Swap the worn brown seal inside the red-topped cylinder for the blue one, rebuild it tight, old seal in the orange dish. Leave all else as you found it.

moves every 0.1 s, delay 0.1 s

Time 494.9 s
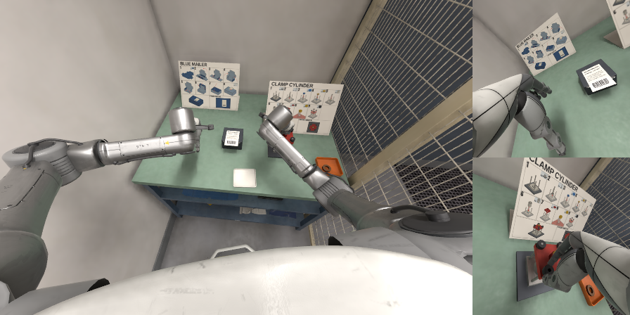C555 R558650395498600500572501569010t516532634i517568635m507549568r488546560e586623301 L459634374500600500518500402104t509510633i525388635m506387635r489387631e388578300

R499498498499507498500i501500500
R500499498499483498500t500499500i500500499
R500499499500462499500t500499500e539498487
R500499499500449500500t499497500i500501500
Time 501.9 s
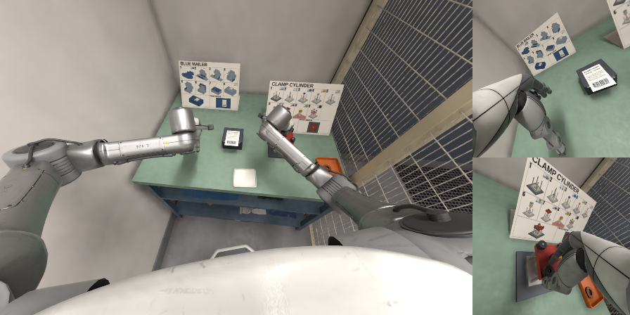C555 R559650395501600499557500582017t515527634i516575635m507547580r489543571e589621303 L459634374500600500518500402104t509510633i525388635m506387635r489387631e388578300

R500499498500443501500e558475489
R499499498500442502500
R500499498500442502500t500501500i500499500
R500498498500442502500t501504500i500496500
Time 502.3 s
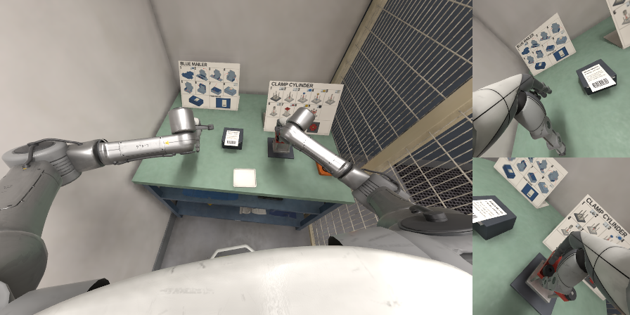C555 R558651395502600499478501597017t515527634i516575635m507547580r489543571e612611299 L459633374500600500518500402104t509510633i525388635m506387635r489387631e387578300

R501497499500445502500
R501497500500455503500t500504500i500496500
R500496500500469503500t500503500i500496500
R499497499500494502500t500499500i500498500
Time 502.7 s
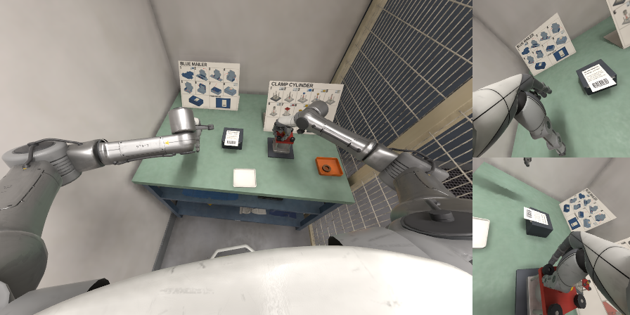C555 R558651395501600500419501559012t515531634i516571635m507547580r489543571e624593306 L459633374500600500518500402104t509510633i525388635m506387635r489387631e387578300

R499498498500518501500t500506499i501495499m500500499r500500499
R499498497499537500500t501513497i502489497m500500497r500500497e493528483
R499498498500550500500t501517495i502485495m500500496
R498499499501556500500t501515495r500500497
